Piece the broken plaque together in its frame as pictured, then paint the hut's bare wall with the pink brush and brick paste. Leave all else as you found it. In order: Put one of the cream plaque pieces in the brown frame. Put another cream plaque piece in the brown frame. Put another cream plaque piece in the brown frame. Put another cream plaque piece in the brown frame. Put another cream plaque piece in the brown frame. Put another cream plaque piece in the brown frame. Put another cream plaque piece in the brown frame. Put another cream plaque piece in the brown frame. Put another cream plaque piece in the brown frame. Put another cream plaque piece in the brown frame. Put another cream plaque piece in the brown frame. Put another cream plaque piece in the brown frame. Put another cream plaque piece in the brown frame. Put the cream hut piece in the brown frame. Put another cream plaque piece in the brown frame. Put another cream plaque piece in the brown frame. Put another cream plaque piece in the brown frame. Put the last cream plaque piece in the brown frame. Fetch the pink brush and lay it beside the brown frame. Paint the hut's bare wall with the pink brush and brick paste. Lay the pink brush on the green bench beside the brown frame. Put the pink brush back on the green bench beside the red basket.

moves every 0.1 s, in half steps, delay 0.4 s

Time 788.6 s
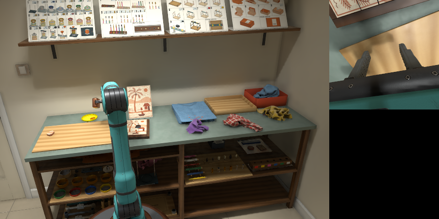C525 R395719663501600500505500400064

R371498475501486503500
R371498478499484502500
R371498478499484502500
R371500478499486502500
R371498478502486501500
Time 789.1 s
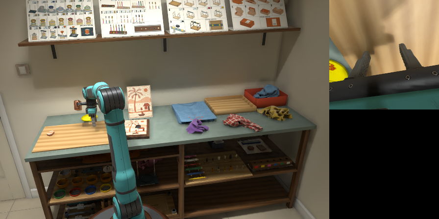C525 R369719658501600500515500401064

R371498478502486501500
R371498478499484502500
R371500478499484502500
R371500478499486502500
R374504477501486503500
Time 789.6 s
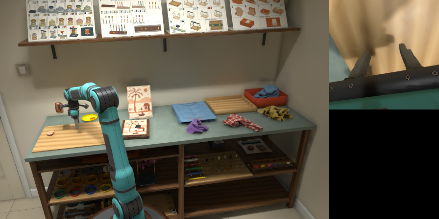C525 R340719653501600500526500404064

R378508478499486502500
R396510480499488502500
R423510486500492500500
R453506491
hold
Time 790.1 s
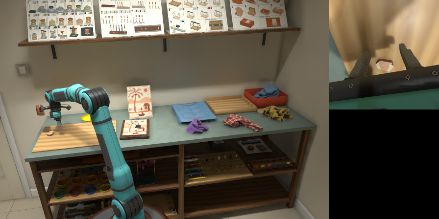C525 R309720648500600500538500408064

R495498497501498503500
R501498498
hold
hold
R499514497
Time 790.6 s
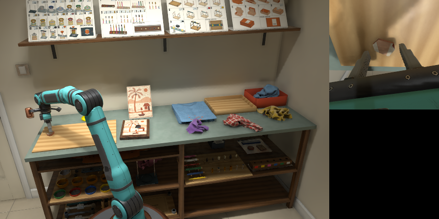C525 R298721646501600500542500409064

R501526498
R501534498
R501526498
R502514497
hold
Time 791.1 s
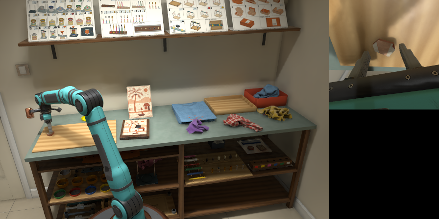C525 R298723646500600500542500409064

R499498497
hold
hold
hold
R501496498500500500479
hold
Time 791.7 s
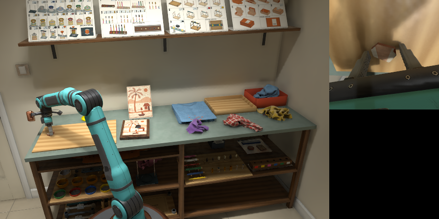C525 R298728646500600500542500409064

hold
R501498498
R501494498
R502474497500500500493
R508452498500500500504
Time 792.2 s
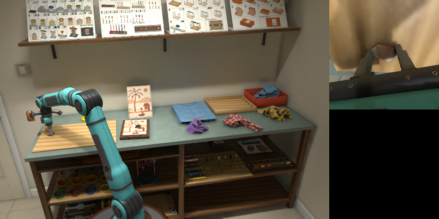C525 R298728646500600500542500409049

R538438501
R573442505500498500500
R604462506500496500500
R621480505
R627494507501496498500
R629498508
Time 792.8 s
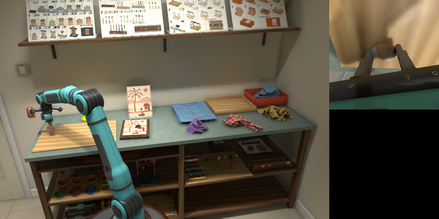C525 R301720646500600500542500409049

R629498508501496498500
R629498508501496498500
R629498508501496498500
R629498508499496497500
R629498508498496499500
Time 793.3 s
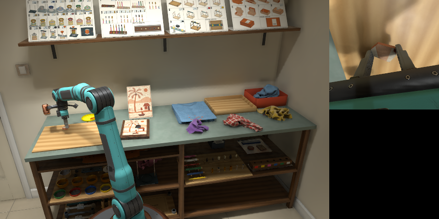C525 R328717649499600500545500411049

R629498508500496500500
R629498508501496498500
R629498508501496498500
R628498510
R628498510501496498500
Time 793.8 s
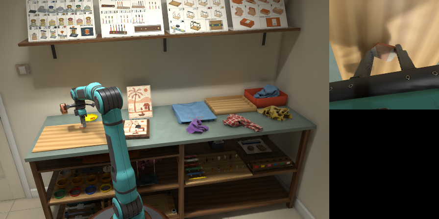C525 R357717651499600499548500412049

R629498508
R630498509501496498500
R630498509501496498500
R629498511
R629498508499496497500
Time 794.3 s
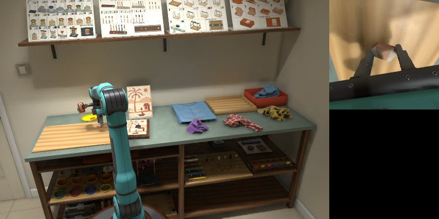C525 R386718654499600500551500414049

R629500508499496497500
R630502509499496497500
R628504510501496498500
R625510510
R614516508501496498500
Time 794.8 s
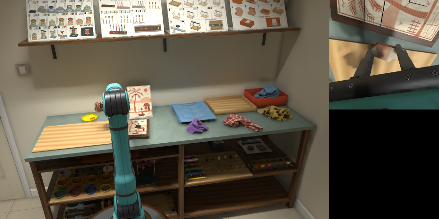C525 R415718657499600500553500415049

R589516506
R562512505
R532506502
hold
hold
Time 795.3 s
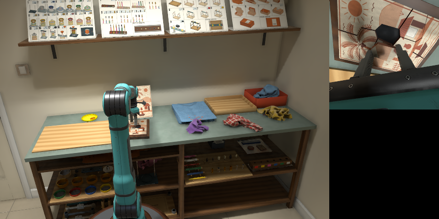C525 R442720659499600500556500417049

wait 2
R501500498
R501502498
R501506498
R499508497
R499510497
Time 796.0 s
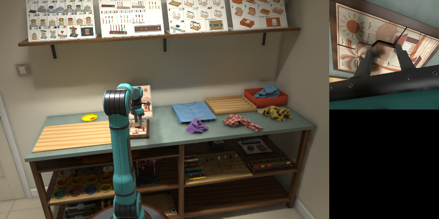C525 R448722660500600500556500417049

R499510497
R501510498
R501510498
hold
hold
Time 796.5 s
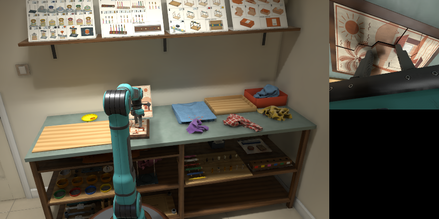C525 R448724660500600500556500417049

hold
R501498496500498500513
hold
hold
hold
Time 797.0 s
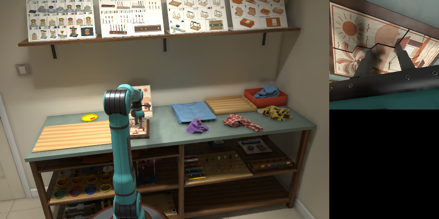C525 R448726660500600500556500417049

R501494498
R501472498
R504448501500506500500
R519422503498526506500
R541414507494552513500
R562424514492578519500
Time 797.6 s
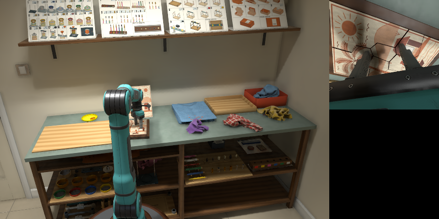C525 R448726660500600500557500418062

R573442519493594522500
R580454524498602525500
R582456525502604525500
R582458528506604523500
R581458529509604523500
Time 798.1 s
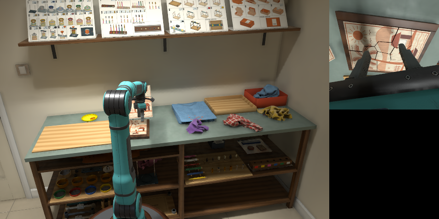C525 R454711661493600498533500406062

R585458532513604520500
R587456531518604517500
R590456530522604514500
R592456531524604511500
R595456531526604508500
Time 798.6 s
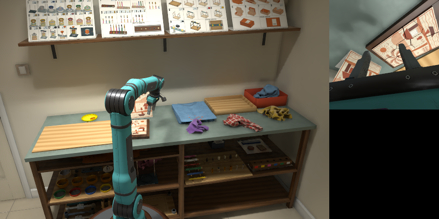C525 R474701669476596514447499415062

R596456529525602502500
R595458526525598498500
R590458523524594492500
R585460520524590489500
R582460518520584487500
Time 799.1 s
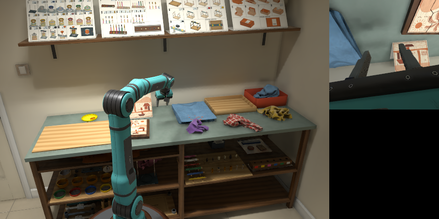C525 R492692676487590542404499473062

R578462515519582486500
R577464514517580485500
R576464512514580483500
R580462509512582482500
R583460509510588478500
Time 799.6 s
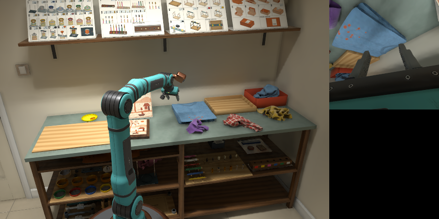C525 R513684681526581553410499545062

R575462506507582478500
R557470504505564482500
R533478500502540487500
hold
hold
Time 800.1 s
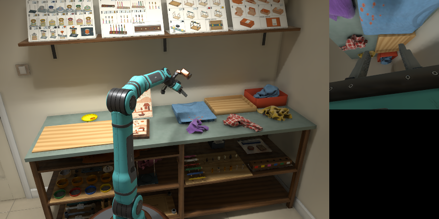C525 R533675684566570528461499592062

hold
hold
hold
hold
B501498500
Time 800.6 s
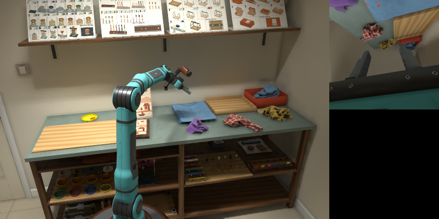C525 R539672684575564512484500599062

B506491500
B512482500
B519472500
B525463500
B530455500
B533450499
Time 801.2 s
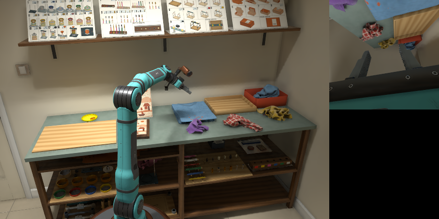C525 R541672685576564512484500599062

B535446499
B537444500
B538443500
B537444499
B535447499
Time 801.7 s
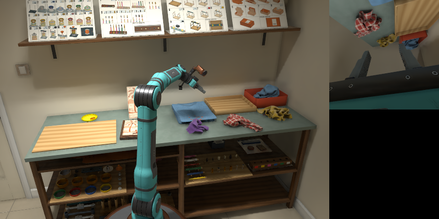C525 R568672687576564512484500599062

R499496497 B532453500
B527459500
B522467500
B516476500
B509486500
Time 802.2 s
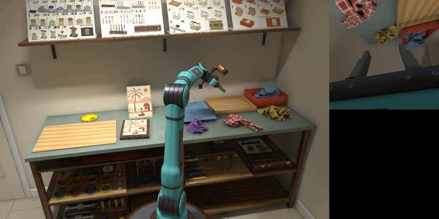C525 R603672690576564512484500599062

hold
hold
hold
hold
hold
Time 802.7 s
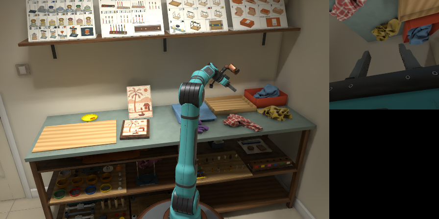C525 R619672691576564512484500599062

hold
R522508503500500500464
R548522507
R581538515
R601550518
R611554520
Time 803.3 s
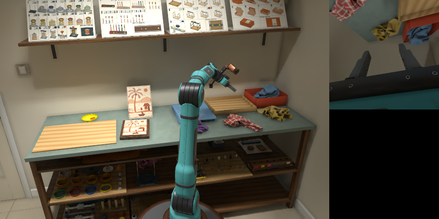C525 R618672691576564512484500599062

R616556521501498498500
R617554522
R617556522
R616560521
R611564520
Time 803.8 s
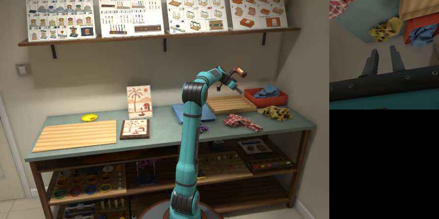C525 R638682696575565512484500599026

R603574517
R593584515
R578596513
R564598511
R546580506
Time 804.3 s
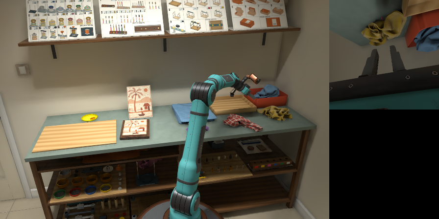C525 R662695701575565512484500599026

R529554503
R512526500
hold
R500498500
hold
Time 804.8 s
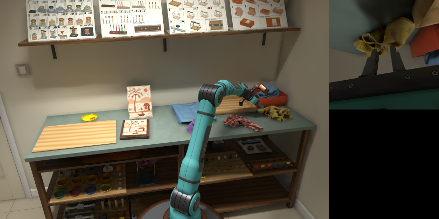C525 R679716704576564512484500599026

hold
R509514501500498500493
R519530503
R533548505
R539552506
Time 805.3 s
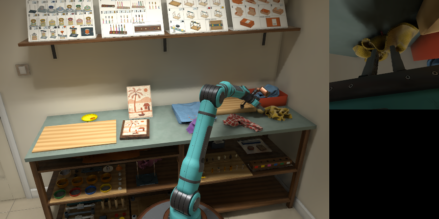C525 R681719704576564513483500599026

R536540504
R525528502
hold
R502502501
hold
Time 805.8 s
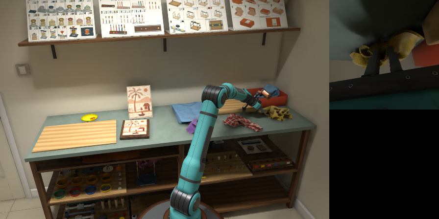C525 R686727705576564513483500598019

hold
hold
hold
hold
R497496501
hold
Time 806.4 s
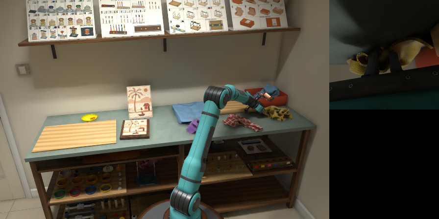C525 R690731706576564513483500598019

hold
hold
R498496499500500500481
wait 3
R497494498
R488476497
R477452495
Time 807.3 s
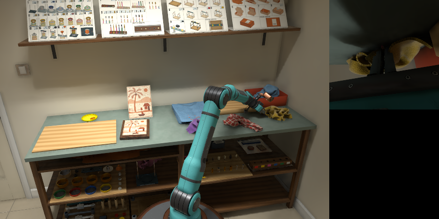C525 R690730706576564513483500598004

R459422493
R444402490
R428398486500498500500
R416406483500496500500
R400428477500490500500
R388450474499486502500
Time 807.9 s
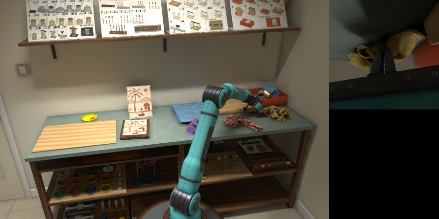C525 R685722705576564513482500598004

R379470469499482502500
R377486469499480502500
R376496467502478501500
R375498468502478501500
R374498465502476501500
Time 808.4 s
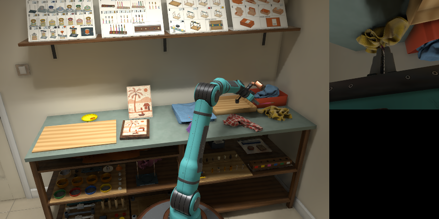C525 R667706701575564517478500597004

R373498467499476502500
R374498465499478502500
R376498467499478502500
R374498465499478502500
R373498467501476503500
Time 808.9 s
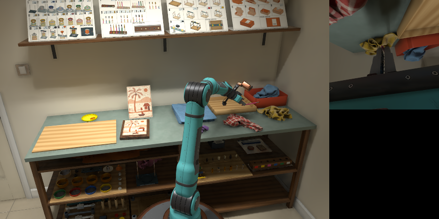C525 R639704694571564530462500592004

R373498467501478503500
R373498467501478503500
R376498467499478502500
R374498465500476500500
R374498465500476500500
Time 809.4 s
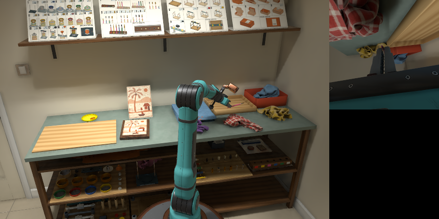C525 R608704685564564542445500583004

R373498467502476501500
R373498467501478503500
R373498467499478502500
R374498465499478502500
R374498465499476502500
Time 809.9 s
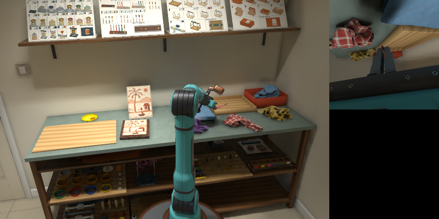C525 R583704678557564552432501574004

R373498467501476503500
R372498466499476502500
R372498466499476502500
R372498466499476502500
R372498466501476503500
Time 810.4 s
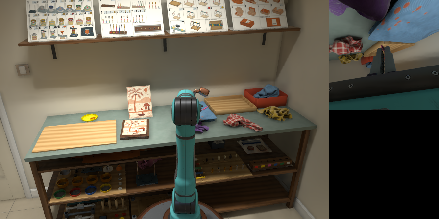C525 R552704670546564561420501560004

R372498466501478503500
R372502466499478502500
R374508465499478502500
R384524469499480502500
R396542473499484502500
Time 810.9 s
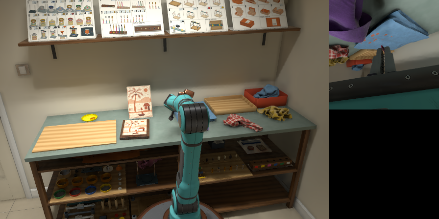C525 R526704663536564568411501546004

R416568478499488502500
R436584484
R454592486
R463588490
R477570492
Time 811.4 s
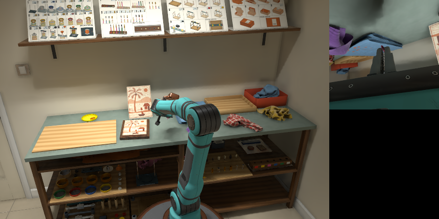C525 R500708655525564572405500532004

R489546495
R497524498
hold
hold
hold
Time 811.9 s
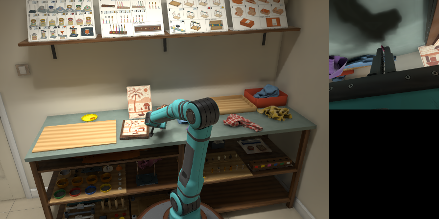C525 R489727652523564573404500529004

hold
hold
R501498498
R502498497
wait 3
R501498498500500500526
hold
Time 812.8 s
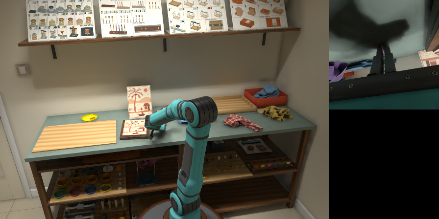C525 R488730652522565573404500529004

hold
hold
R498496499500498500500
R498480499497494501500
R497466501491488503500
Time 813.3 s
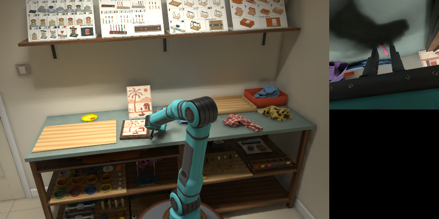C525 R489730652522565573404500529030

R497464501481478504500
R496474502473470504500
R496484502471466505500
R496486502469464504500
R496488502467462502500
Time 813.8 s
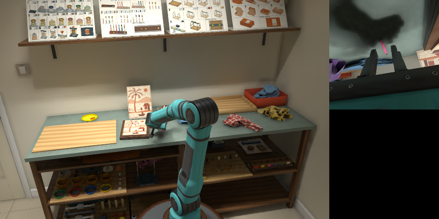C525 R488727652518568571403500525030

R497488501466460501500
R497488501463452498500
R497488501458444494500
R499488502457432489500
R501490506458422484500
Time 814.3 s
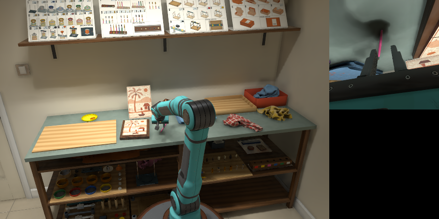C525 R488724653500583555400501498030

R504492508463412480500
R508494510469404477500
R512498515477396477500
R512500518484390477500
R515502522490386479500
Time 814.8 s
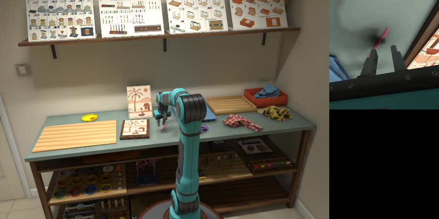C525 R488721654488597523413501450030

R513502523494384480500
R517502525499384480500
R516504527502384479500
R515504529506384480500
R514502530510384481500
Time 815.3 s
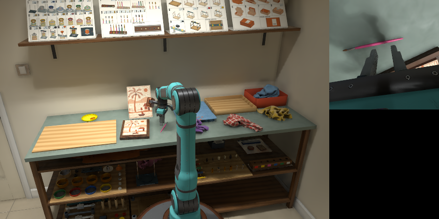C525 R490722658497600501479501402030

R511502531513386484500
R508502532513390487500
R505502525512410489500
R505500518510434492500
R502498508507464497500
